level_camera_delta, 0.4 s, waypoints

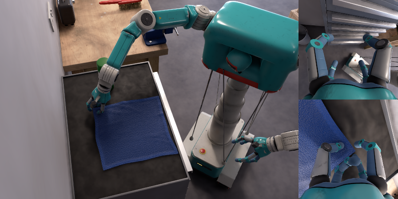R -239 1133 834, -34 93 -16, -42 0 91, 33, tips 0 -23 123, 28 0 123, 0 23 123, 18 0 80. L 389 1139 618, -73 67 15, -55 -70 44, 91, tips 0 52 123, 52 0 123, 0 -52 123, -52 0 123. Camera 2109, 0 79 62, 100 0 0

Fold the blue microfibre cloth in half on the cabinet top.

R500510500500500500499i501500500m500500500r500500500 L500500500500500500501i500500500m500501500r500500500
